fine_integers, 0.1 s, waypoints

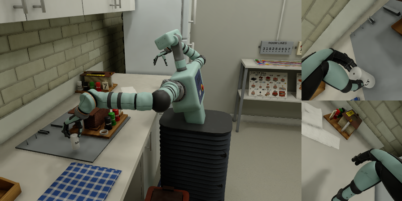R 326 -391 193, 0 0 -100, 100 0 0, 81, tips 13 -10 103, 18 89 104, 3 90 105. L 456 620 99, 0 0 -100, -96 -29 0, 28, tips 13 -19 104, 20 -60 105, 5 -60 105. Base. Camera -150 1392 640, 28 -88 -38, -95 -30 -1
32630,-39149,19335,-22199,-22196,26,8060,1263,-1039,10329,1783,8900,10427,339,8963,10528,45586,61977,9869,-25231,18706,52,2834,1264,-1929,10437,2020,-6034,10500,544,-6012,10479,0,0,0

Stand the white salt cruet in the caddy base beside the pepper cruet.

32700,-39188,19303,-22208,-22203,5,8060,1258,-1031,10331,1785,8896,10429,337,8960,10529,45583,62000,9845,-25232,18704,77,1291,1264,-2329,10336,1921,-5843,10508,543,-5814,10480,2,-27,-4
